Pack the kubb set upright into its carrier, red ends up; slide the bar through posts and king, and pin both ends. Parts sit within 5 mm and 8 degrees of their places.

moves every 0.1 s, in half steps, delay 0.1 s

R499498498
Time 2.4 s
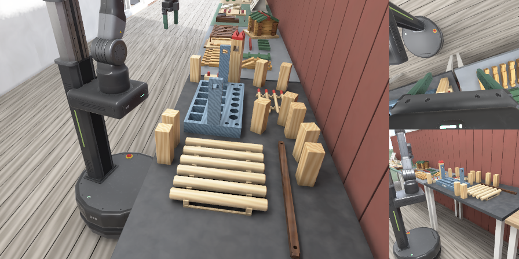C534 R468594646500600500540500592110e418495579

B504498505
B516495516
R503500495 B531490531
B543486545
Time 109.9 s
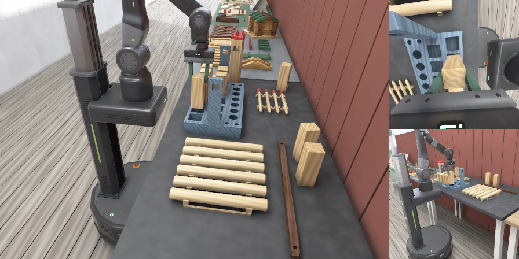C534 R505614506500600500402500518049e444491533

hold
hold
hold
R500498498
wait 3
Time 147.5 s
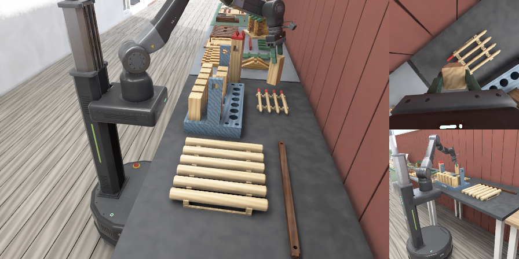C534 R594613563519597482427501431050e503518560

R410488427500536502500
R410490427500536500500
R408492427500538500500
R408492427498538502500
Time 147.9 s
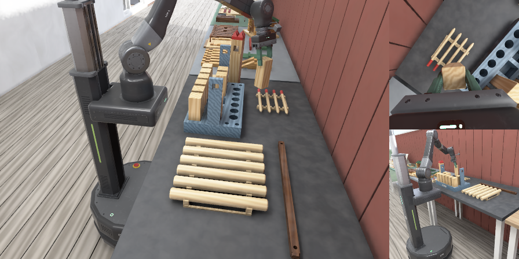C534 R577612550514597478413501451050e491507553

R410490427498538502500
R410490427500538500500
R410490427500536500500
R408490429500536502500
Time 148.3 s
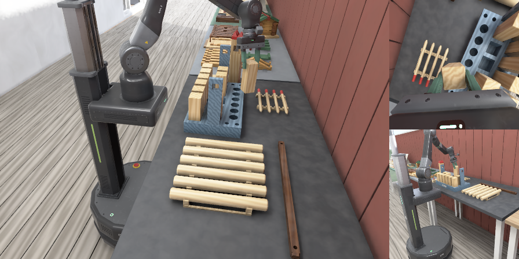C534 R558610534507597475403501476050e479500545

R408492429500536502500
R410494429500534500500
R410496429498532500500
R414500433498530502500
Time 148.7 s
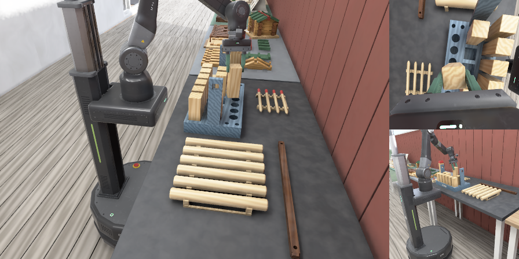C534 R536610517500597474400501505050e467495539

R427506442500526502500
R441510453500520500500
R462512470498512500500
R479512485498506502500
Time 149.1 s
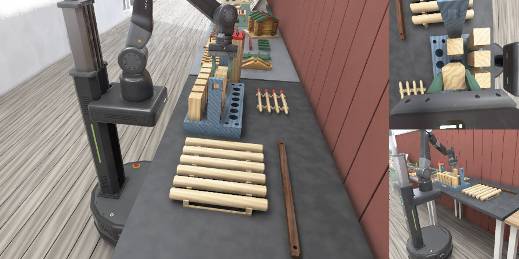C534 R526612509496597475401501517050e461493536

R492508494
hold
hold
hold
hold
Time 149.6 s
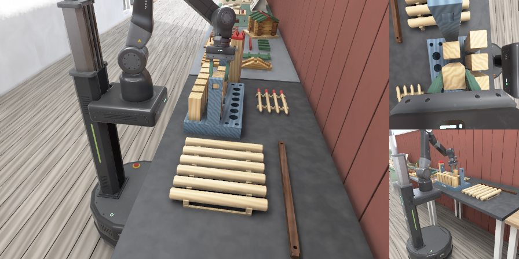C534 R525613508495597474402500518050e462494535

hold
R500502502
hold
hold
R500498500
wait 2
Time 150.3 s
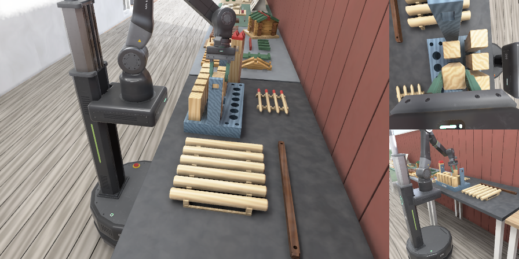C534 R525613508495597474402500518050e462494536

R500506500
R500512500502500498500
R500516498
R500514498
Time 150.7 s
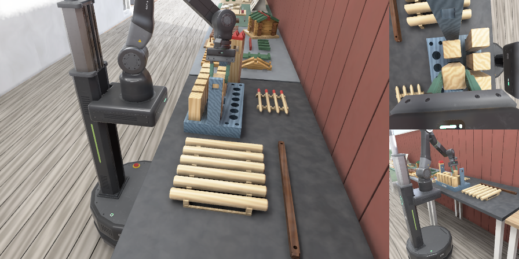C534 R525616508496597475402501518050e464494535

R500516500
R500520502
R498530500
R498538500
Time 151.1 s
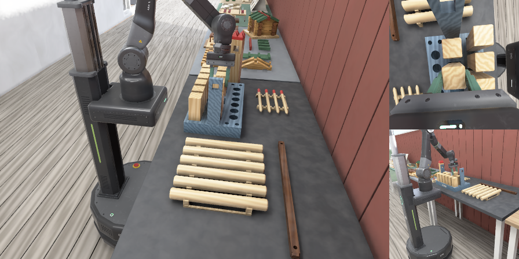C534 R525621508496597475402501518050e468496536

R498534500
R498524500
R498512500
hold
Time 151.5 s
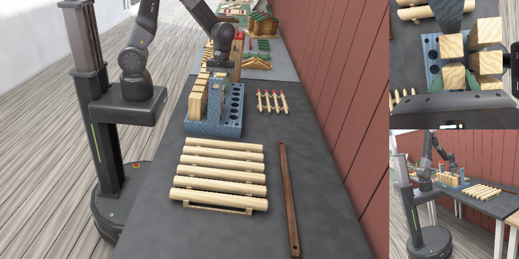C534 R525627508496597475402500518050e474497536

hold
R498500500500500500510
R498500500500500500507
hold
hold
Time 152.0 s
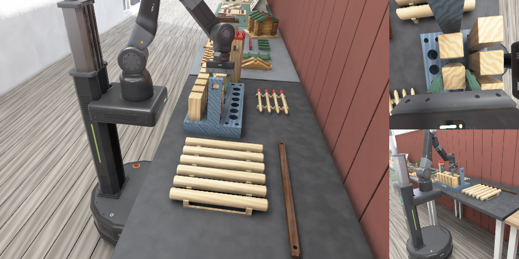C534 R525627508496597475402500518060e474497536

R500498500
R500490500
R498478500
R498464500
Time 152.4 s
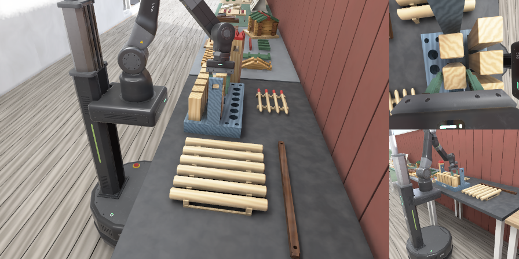C534 R526626508496597475402500518057e472497536

R498452502
R503450516
R510456532500502500527
R517460555502504500500
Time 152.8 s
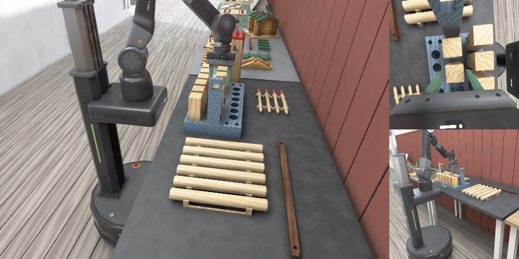C534 R526616510496597475402501518057e464494537

R524458573506504500500
R529458587508504498500
R531460592508506498500
R531462596508508500500
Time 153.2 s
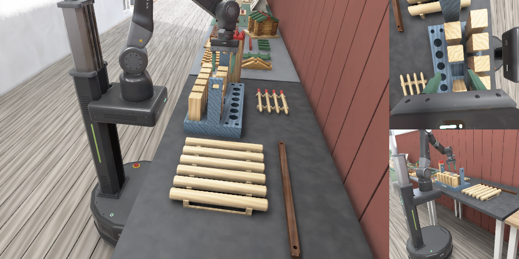C534 R532607526497598479402501521084e461494540

R531464596510508499500
R531464596510506497500
R531464596510506497500
R532466598510508497500
